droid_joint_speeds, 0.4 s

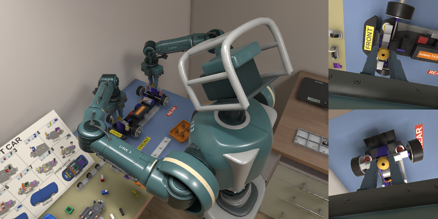R joints 107 37 -117 74 -72 79 122, 560 -264 134, 0 -1 -100, -100 0 0, 23. L joints 98 10 -100 67 101 -84 -121, 539 22 134, 0 0 -100, 5 -100 1, 23. Torso joints 432. Base. Camera -125 494 938, 45 -55 -70, -80 -60 -4

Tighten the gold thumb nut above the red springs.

[0.03, 0.00, -0.05, 0.00, 0.04, -0.03, 1.14, 0.65, -0.04, 0.01, 0.07, 0.02, -0.08, -0.04, -1.15, 0.65, 0.000, 0.000, 0.000, 0.000]
